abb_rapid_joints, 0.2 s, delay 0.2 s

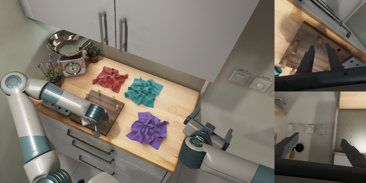R joints 143 42 -94 136 -99 102 -78, 518 -224 401, 85 -24 -47, 27 96 0, 128. L joints 124 53 -116 143 -92 89 -49, 446 305 79, 24 25 -94, -71 70 0, 35. Torso joints 650. Base. Camera 19 -74 1092, 57 20 -79, 41 -91 6
T_ROB_R: MoveAbsJ [143.2,41.8,-93.6,135.8,-99.4,101.7,-78.1], vmax, fine, tool0;
T_ROB_R: g_MoveTo 128.0;
T_ROB_L: MoveAbsJ [123.8,52.8,-116.2,143.0,-92.3,88.7,-48.7], vmax, fine, tool0;
T_ROB_L: g_MoveTo 34.5;
Set_torso [649.7];
Set_base [0.0,0.0,0.0];

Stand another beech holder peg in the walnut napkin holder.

T_ROB_R: MoveAbsJ [143.2,41.8,-93.6,135.7,-99.4,101.7,-78.1], vmax, fine, tool0;
T_ROB_L: MoveAbsJ [130.7,64.3,-115.4,137.0,-88.6,94.2,-66.7], vmax, fine, tool0;
